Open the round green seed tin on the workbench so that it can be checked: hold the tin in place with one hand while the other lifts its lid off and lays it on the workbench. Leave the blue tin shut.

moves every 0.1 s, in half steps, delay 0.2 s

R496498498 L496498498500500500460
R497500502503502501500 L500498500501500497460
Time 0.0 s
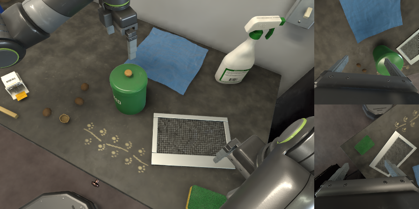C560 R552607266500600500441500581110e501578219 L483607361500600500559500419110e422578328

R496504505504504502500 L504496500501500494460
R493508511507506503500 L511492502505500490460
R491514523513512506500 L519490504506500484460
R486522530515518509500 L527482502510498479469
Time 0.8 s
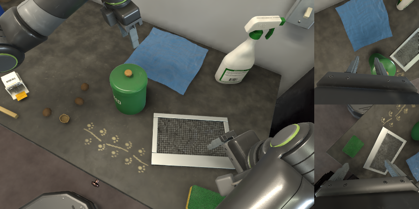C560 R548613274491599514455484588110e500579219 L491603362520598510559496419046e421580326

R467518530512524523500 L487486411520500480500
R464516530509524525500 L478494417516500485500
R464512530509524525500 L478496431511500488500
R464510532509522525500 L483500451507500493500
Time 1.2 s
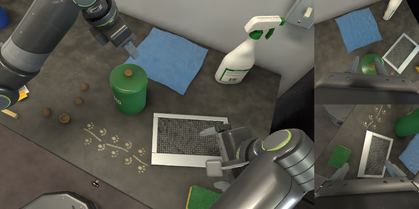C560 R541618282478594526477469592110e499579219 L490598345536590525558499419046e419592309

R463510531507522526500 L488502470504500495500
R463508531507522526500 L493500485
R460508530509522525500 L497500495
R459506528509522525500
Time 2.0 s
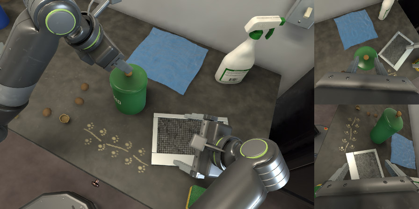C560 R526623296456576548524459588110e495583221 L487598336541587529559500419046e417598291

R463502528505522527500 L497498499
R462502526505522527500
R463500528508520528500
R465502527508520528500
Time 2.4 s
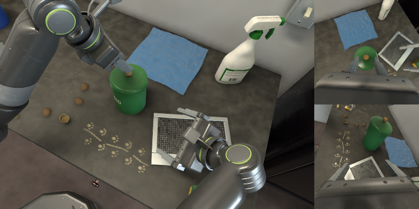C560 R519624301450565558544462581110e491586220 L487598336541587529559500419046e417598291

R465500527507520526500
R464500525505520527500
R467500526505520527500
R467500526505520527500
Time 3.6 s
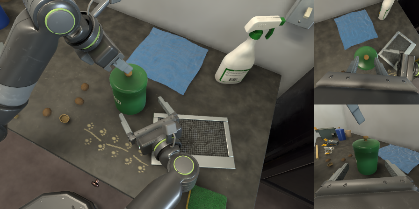C560 R499625319455524586588496547110e472598220 L487598336541587529559500419046e417598291

hold
hold
hold
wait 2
R497496495 L495496496
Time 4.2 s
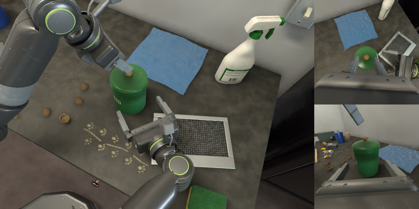C560 R498625320457521588590500544110e470599220 L487598336541587529559500419046e417598292

hold
hold
hold
R497498499
R494500506
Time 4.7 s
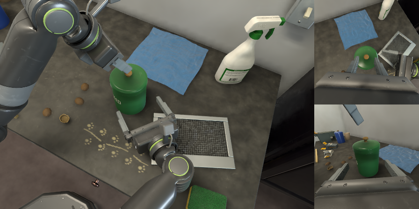C560 R497625320457521588590500544110e470599220 L487598335541587529559500419046e417598291

R490502511501500502500
R489502516
R487504520
R486504523
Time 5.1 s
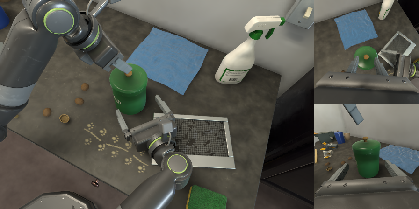C560 R496625322457521588590500544110e470598221 L487598335541587529559500419046e417598291

R488506522 L499500498
R490504521 L499504498
R487504520 L500510500
R485502521 L503516501
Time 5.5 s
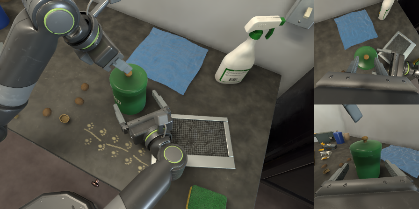C560 R494627327457520588590500544110e470596225 L487598335541587529559500419046e417598291

R487500520 L504520502
R487500520 L504520502
R487500520 L504520502
R485500521 L504520502
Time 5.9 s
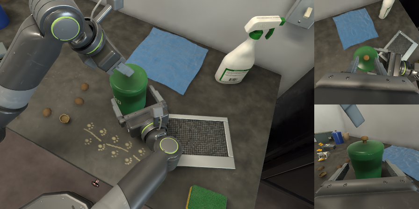C560 R492628332457520588590500544110e471594229 L488602336541587529559500419046e416599291

R485498521 L504520502
R487498520 L504520502
R488498519 L504520502
R488498515 L503518501
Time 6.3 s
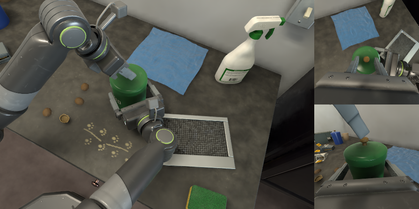C560 R489628338457520588590500544110e472590234 L489607337541587529559500419046e414600290

R489498512 L502512499
L499506498
L499500498
hold
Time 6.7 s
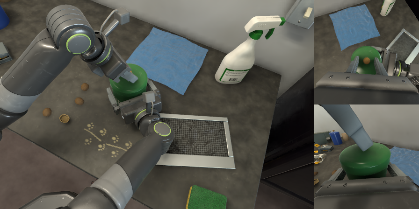C560 R487629342457520588590500544110e473586238 L490611338541587529559500419046e413601290

R497496495500500500487
R497496495
hold
hold
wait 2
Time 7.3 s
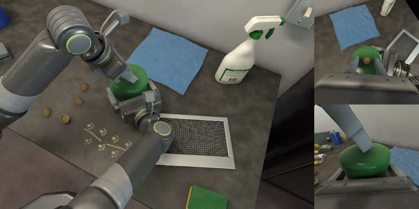C560 R487629342457520588590500544110e473585239 L490611338541587529559500419046e413601290

hold
R497496495500500500493
R497496495500500500504
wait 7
R496494493
hold
hold
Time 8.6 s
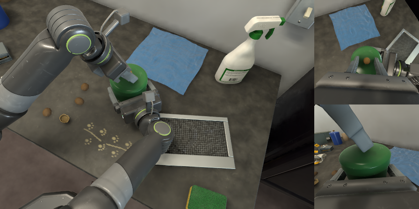C560 R487629342457520588590500544103e473585239 L490611338541587529559500419046e413601290

hold
L499498498500500500460
L499498498500500500460
L498498497500500500460
L498498497
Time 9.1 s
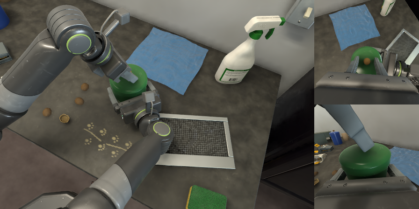C560 R487629342457521588590500544103e472586238 L490611338541587529559500419046e413601290

L498498497500500500468
hold
hold
hold
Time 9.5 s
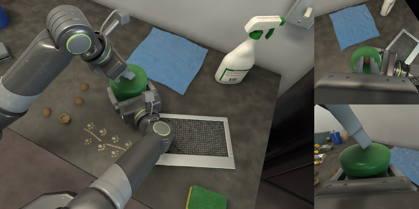C560 R487629342457521588590500544103e473586238 L490611338541587529559500419018e413601290

L499494498
L499488498
L499480498
L498476497
L496470500
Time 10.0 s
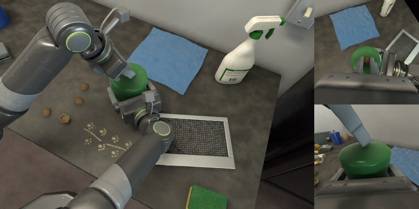C560 R487629342457521588590500544103e473586238 L490609338541587529559500419018e414600291

L493462507
L493460511
L494472509
L495484503
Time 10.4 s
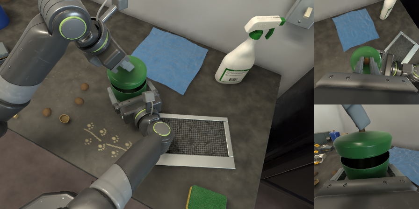C560 R487629342457521588590500544103e473586238 L490602339541587529558500419018e415599294

L496492500
hold
hold
hold
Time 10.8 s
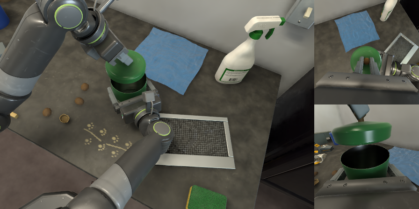C560 R487629342457521588590500544103e473586238 L489599341541587529559500419018e416598297

L493496504
L487494513
L477492527500498500500
L466490543
L454490558500498500500
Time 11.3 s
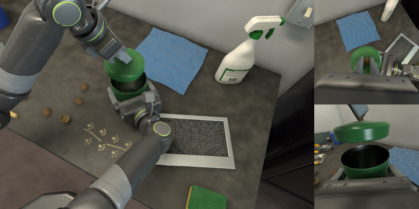C560 R487629342457521588590500544103e473586238 L488599342540587529559500419018e415598299

L441494568
L437510568500498500500
L437526566
L443546555
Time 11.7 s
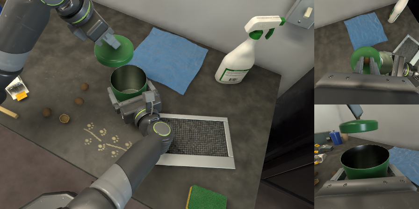C560 R487629342457521588590500544103e473586238 L478598355540587530560500420018e406597314

L451562545502500499500
L458574534502502499500
L461578527
L463582524
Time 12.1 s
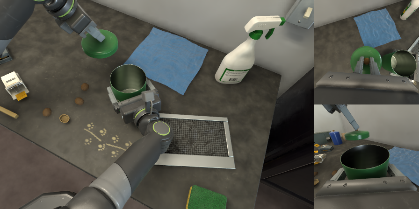C560 R487629342457521588590500544103e472586238 L466608368540587530560500420018e388598324

L465582520
L472576515503502501500
L478566509
L488548503500500500500
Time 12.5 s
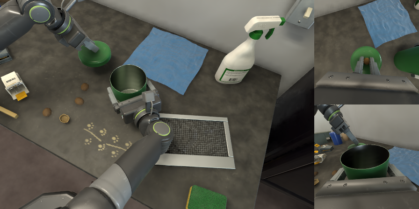C560 R487629342457521588590500544103e473586238 L458627374540587530560500420018e375601322

L496534498
L500522496
L498514497
L499504498
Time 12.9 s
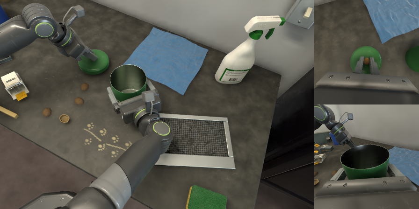C560 R487629342457521588590500544103e473586238 L455639376540587530559500419018e372603319

hold
hold
L499500498500500500537
hold
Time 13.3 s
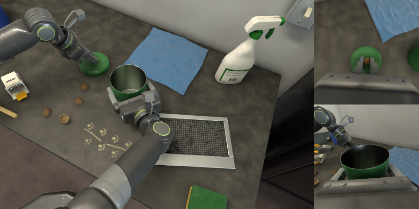C560 R487629342457521588590500544103e473586238 L455641376541587529559500419018e372603319

hold
hold
hold
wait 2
L500496496
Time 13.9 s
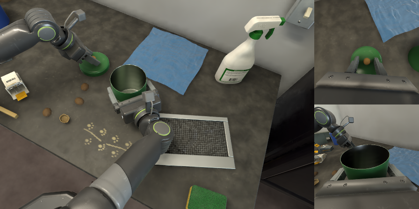C560 R487629342457521588590500544103e473586238 L455641376540587529559500419052e372603319

R498494494500500500510 L500496496
L498488497
L498476497
R497496495 L496456493
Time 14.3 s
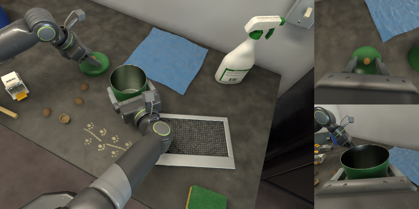C560 R487629342457521588590500544103e473586238 L455641376540587529559500419055e372603319

L492438491
L488420489
L485410488
L487418487
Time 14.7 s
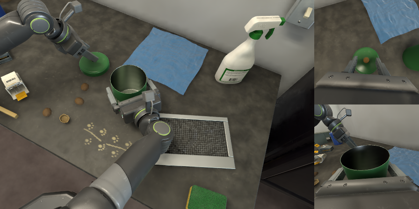C560 R487629342457521588590500544110e473586238 L454632375541587529559500419055e371602321

R498496494 L488432489
R501496487 L492452491
R505496478 L496470493
R511494469
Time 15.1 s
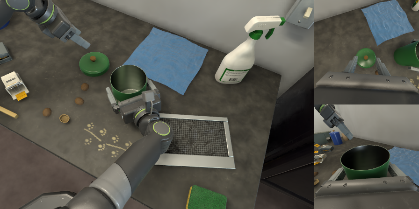C560 R487628342457521588590500544110e473586238 L451615373541586530559500419055e368598328

R515492460 L500494496
R520490449
R525486439
R530476431
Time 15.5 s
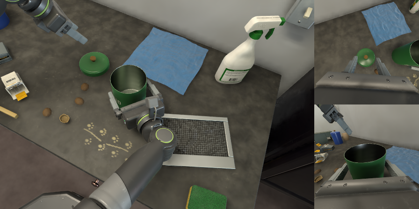C560 R489628337457521588590500544110e471591233 L450611373540587529559500419055e368597330

R531468429
R527470438
R521476451
R513482468
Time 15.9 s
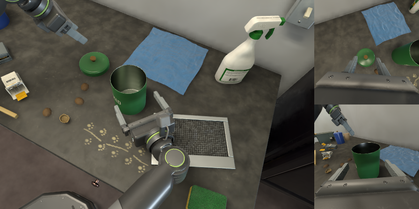C560 R496623322457521588590500544110e470598221 L450611373540587529559500419055e368597330

R506488480
R502494489
hold
hold
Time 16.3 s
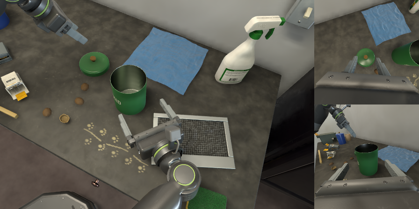C560 R500620315457521588590500544110e470601216 L450611373540587529559500419055e368597330

hold
hold
R501500497 L501496494
R503500498
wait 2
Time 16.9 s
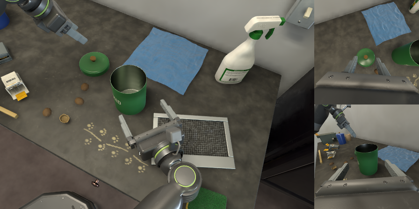C560 R500620315457521588590500544110e471601215 L450611373540587529559500419055e368597330

hold
hold
hold
R498498497
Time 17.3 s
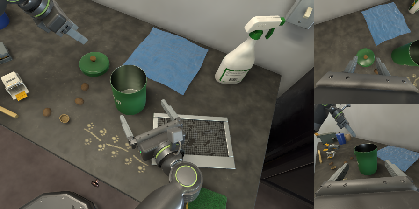C560 R501620315457521588590500544110e471600216 L450611372540587529559500419055e369597330

hold
hold
hold
hold
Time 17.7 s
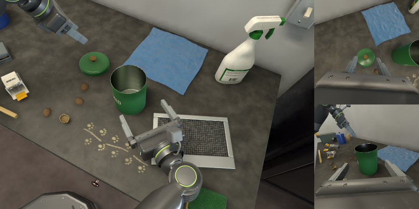C560 R500620315457521588590500544110e471600216 L450611372540587529559500419055e369597330

hold
hold
hold
hold
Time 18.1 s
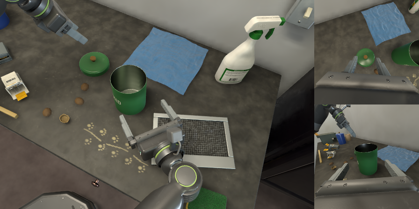C560 R500620315457521588590500544110e471600216 L450611372540587529559500419055e369597330

done
